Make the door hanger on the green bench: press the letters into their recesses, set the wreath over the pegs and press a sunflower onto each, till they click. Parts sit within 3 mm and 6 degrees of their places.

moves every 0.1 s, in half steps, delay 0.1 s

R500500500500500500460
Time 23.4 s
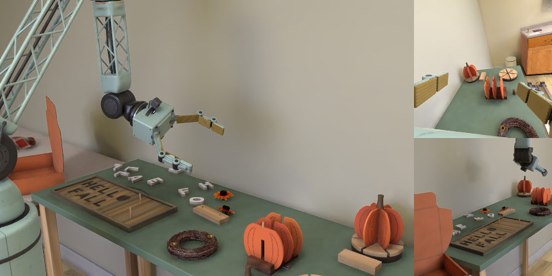C517 R495614605584535459447537424176e414468630

R499502504499498502460
R497504510499496502460
R493510533498492508460
R487520563496484514460
R481528592494474521460
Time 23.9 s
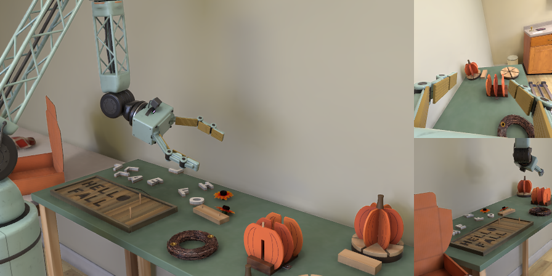C517 R494617612585539464450533420132e412467631

R477538616495466528460
R474542628494462529460
R472544633494460529463
R474546636492458529500
R474544636492456529500
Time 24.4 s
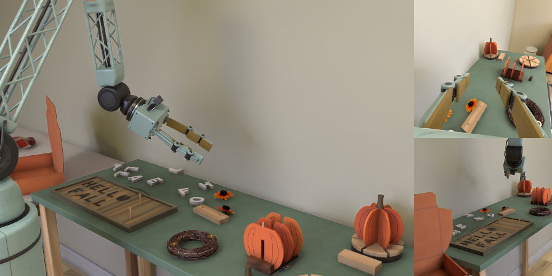C517 R488626640583554483469518407069e404465635

R474544636492456529500
R472544635493454527500
R471544637493454525500
R472544635494452523500
R472542633492452523500
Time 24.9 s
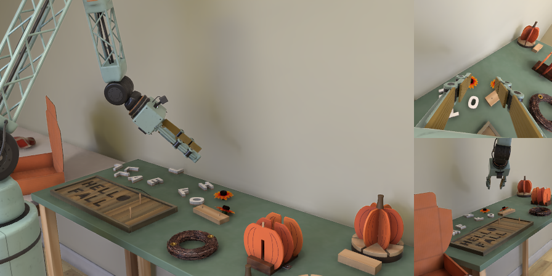C517 R480639679570571506506504400069e400467642

R474540634492452521500
R477536622495456517500
R480532604498460516500
R486522575499470510500
R492510544502482507500
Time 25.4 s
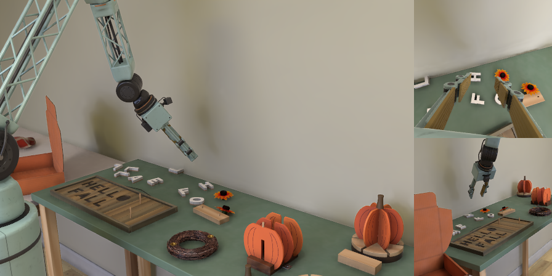C517 R474648706556580521538498407069e401473648

R497502520503490505500
hold
R501500502
hold
hold
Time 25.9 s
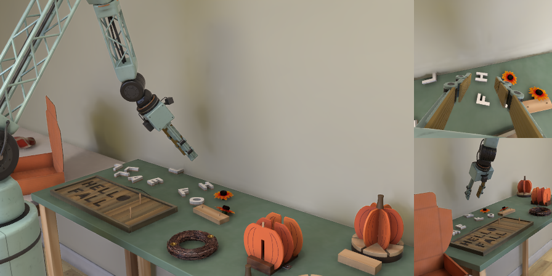C517 R474649709553581524542500409069e402473648

R502504501
R507512504
R520538510
R537568518
R549592526
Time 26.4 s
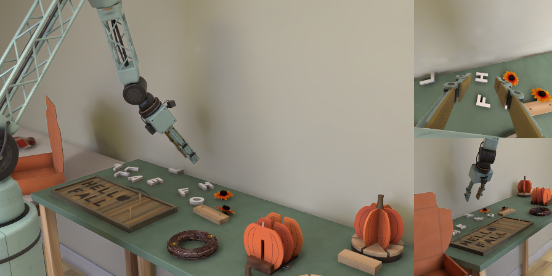C517 R477654710553581524542500409068e405475650

R551596526501498498500
R540574519
R525544513
R509518505
hold
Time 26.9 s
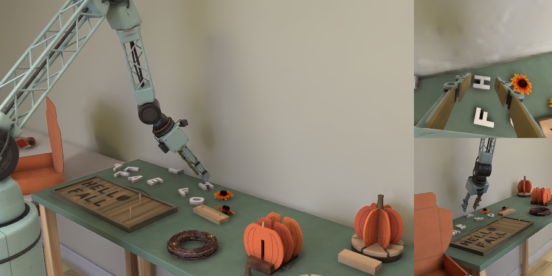C517 R487673715553581524542499409069e418493662

R502502501
hold
hold
R500504500
R500510500
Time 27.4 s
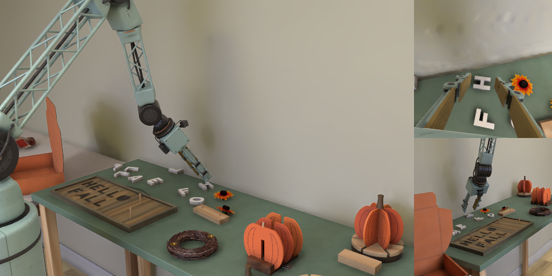C517 R487673715553581525542500409069e419493662

R502520501502500501500
R502528501
R502530501
R500528500
R500524500
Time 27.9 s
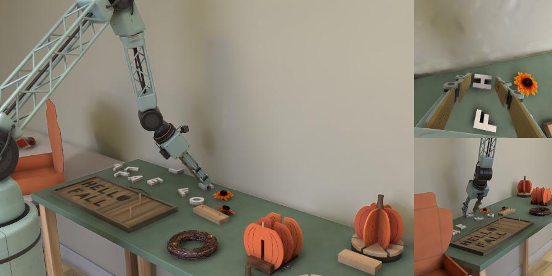C517 R487679716553581525542500409068e421497665

R500516500500500500475
R500508500
hold
R500500500
hold
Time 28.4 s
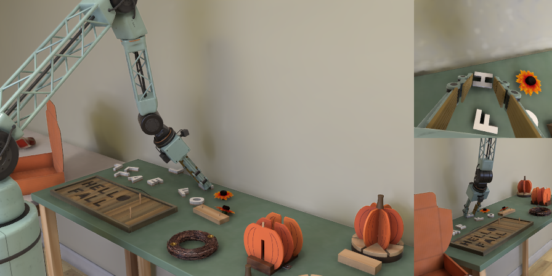C517 R487682715553581525542500409055e422501667

hold
hold
hold
hold
R500494500
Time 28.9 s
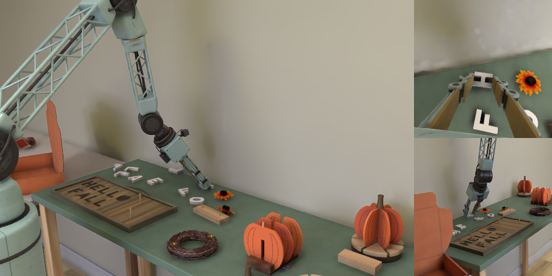C517 R487682715553581525542500409053e422500667

R500486500
R494466500501506502500
R485444500503512503500
R468440502506526508500
R453454504511542511500
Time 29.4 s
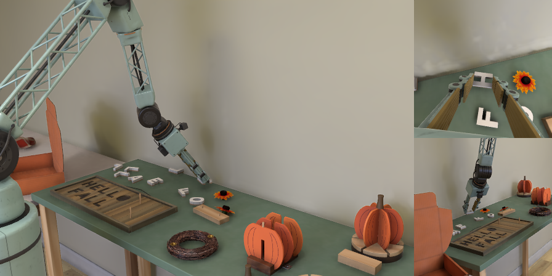C517 R484672715553581523534505406053e416492663

R440476507515554514500
R432488504519562515500
R428498505520566518500
R428504507521566520500
R426504505521568520500
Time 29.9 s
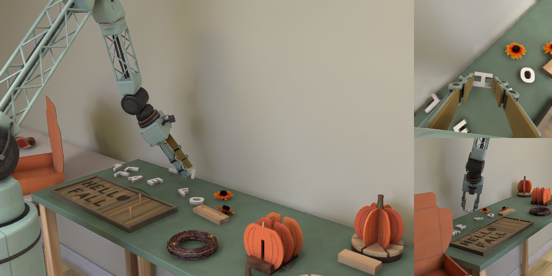C517 R467668717550586510479523405053e402488666

R428502505521570520500
R428502505521570522500
R428504505520570524500
R428504505522570525500
R428504505520570524500
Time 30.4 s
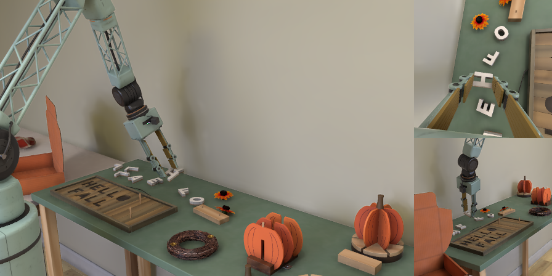C517 R449668719537593500424531442053e394486668

R429504503520572526500
R428504505519574528500
R430502506519574530500
R430502506516574531500
R430502506514576531500
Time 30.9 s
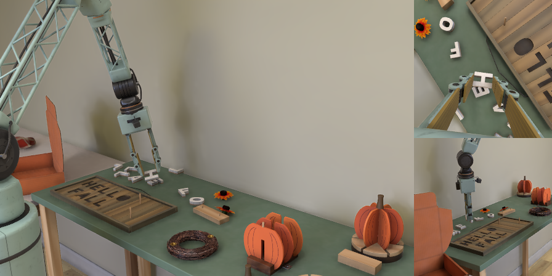C517 R433668720519598498402519500053e393484667

R428504507512578532500
R426502507511580536500
R426502505508580538500
R428502505506580539500
R428502505504580538500
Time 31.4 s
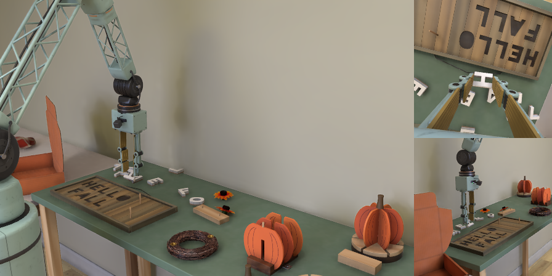C517 R414668721493600504425492565053e394482665

R429502508502578540500
R428500505502578540500
R429500508499578541500
R430500506497576541500
R432500506495576542500
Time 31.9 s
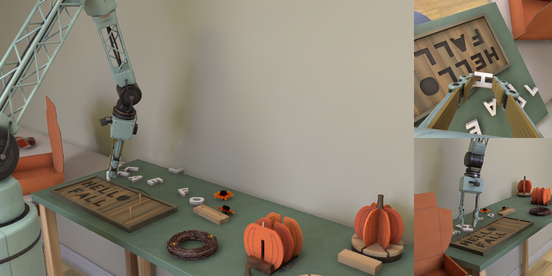C517 R394668723468593520497478598053e398483663

R432502506493574542500
R432502506491572539500
R434504507493566535500
R441510505492560531500
R458528501494542523500
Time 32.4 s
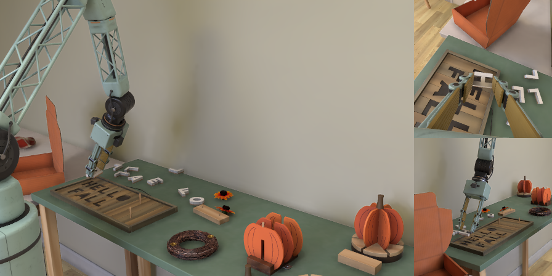C517 R377669725459583537560494580053e398485666

R475544501496526515500
R489542501
R496526499
R499510498500500500500
hold
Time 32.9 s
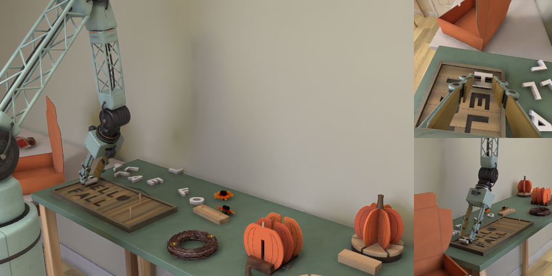C517 R374677725457581541569500573053e401492672

hold
hold
hold
R502504501
R502508501500502500500
R502510501
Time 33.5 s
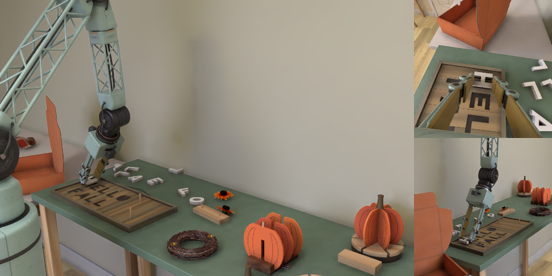C517 R374677725458581540569500572053e401493672

R501508498
R501508498
R500508500
R500508500
R500510500
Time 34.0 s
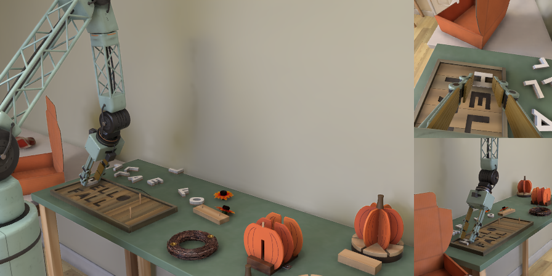C517 R374679725458581541569500572053e401494674

R500516500
R500520500498500499500
R500520500
hold
hold
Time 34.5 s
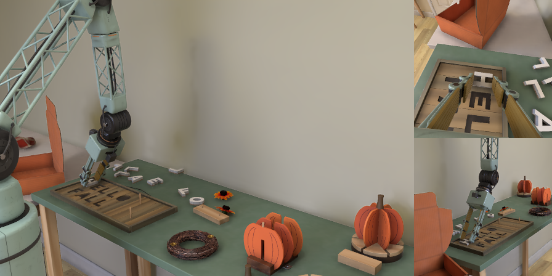C517 R374680725457580541569500572053e402495674

R498512501
R498506501498500499510
R500504500
R500504500
hold
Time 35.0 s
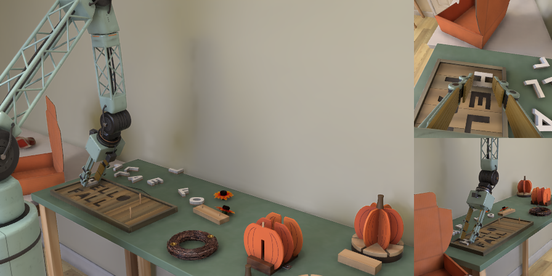C517 R374680725457581541569500572064e402495674

R499498502
R500490500
R502482501
R512468503500502500500
R526458511500504500500
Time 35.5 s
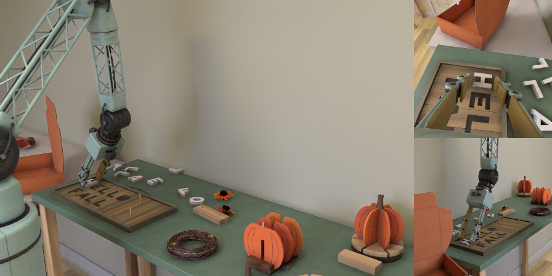C517 R375677726458581541570500572064e401492672

R552464520498508499500
R577480531498510499507
R599496541500512500500
R612500547500514500500
R617502548501516498500
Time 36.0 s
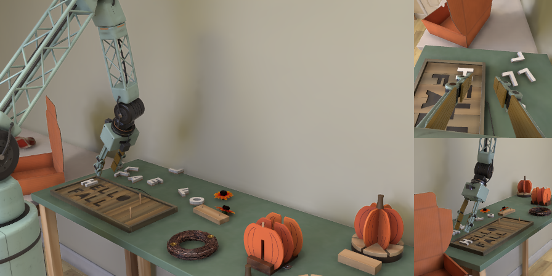C517 R396671734461581543576502565064e409491666

R612506547501516498500
R595512540501514496500
R574518533501512496500
R544518520
R522512510503506497500
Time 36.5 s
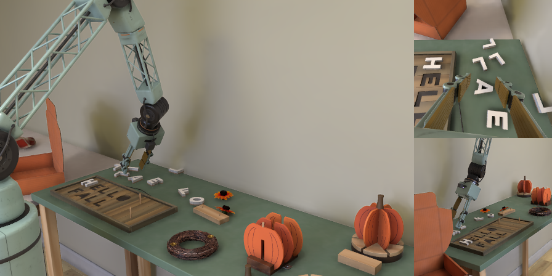C517 R418675743465582546581502558071e420497665

R507506504
hold
hold
hold
R498508499501502498500
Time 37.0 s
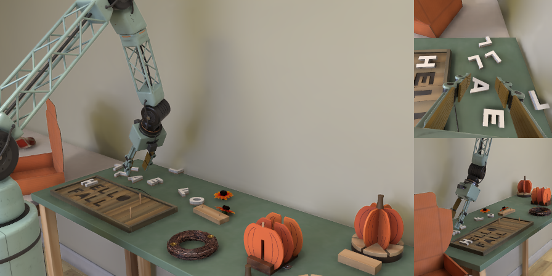C517 R419676743467582547582500557071e420498666

R498518499
R498526499499502498500
R500526500
R498520499
R500514500500502500464
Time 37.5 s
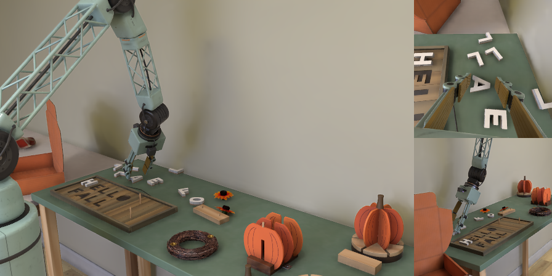C517 R418681743469582547583500556071e421501668

hold
hold
hold
hold
hold
